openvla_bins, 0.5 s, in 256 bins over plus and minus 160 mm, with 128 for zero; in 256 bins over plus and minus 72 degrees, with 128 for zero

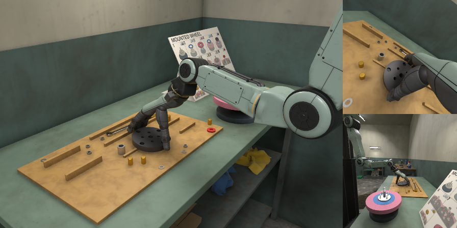R -49 82 953, -1 96 29, -80 -19 57, 115, tips 26 9 152, 32 158 130, 6 150 145, -19 147 138. Base. Camera 493, 0 -91 -41

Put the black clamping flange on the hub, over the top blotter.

128 128 128 128 128 128 234 113 130 127 128 128 128 129 134 126 128 128 128 128 128 128
